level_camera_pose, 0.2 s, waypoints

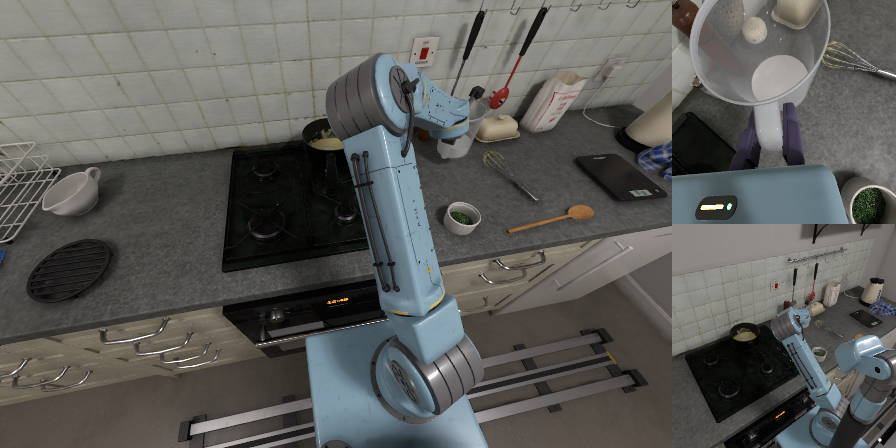R 355 428 671, 51 58 64, 81 -8 -58, 22. Base. Camera 597, 0 79 61, 100 0 0
R589607418551558564581492442022 B500500500

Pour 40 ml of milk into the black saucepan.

R587607419564551558570492429000
